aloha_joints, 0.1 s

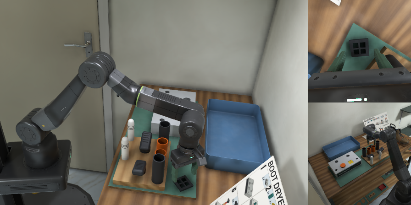R joints 22 49 50 0 81 47, 632 -301 866, -1 0 -100, -93 -36 0, 71. Torso joints 300. Base. Camera 394 -1035 1673, 13 82 -55, 99 -12 5
[0.383, 0.864, 0.869, -0.002, 1.411, 0.825, 0.65, 0.300, 0.000, 0.000, 0.000]

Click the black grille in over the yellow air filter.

[0.387, 0.870, 0.890, 0.004, 1.375, 0.811, 0.65, 0.300, 0.000, 0.000, 0.000]
